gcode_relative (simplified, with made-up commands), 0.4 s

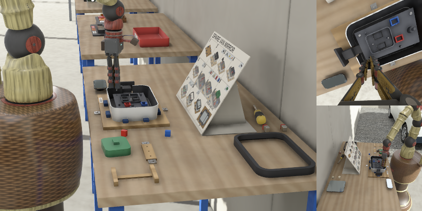R 387 59 88, 0 0 -100, -67 -74 0, 7. Base. Camera -467 -1617 658, 50 80 -33, 85 -53 1

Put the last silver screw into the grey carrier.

G91 G1 X0.4 Y-0.3 Z-16.3 A0.0 B0.0 C0.0 S5.7
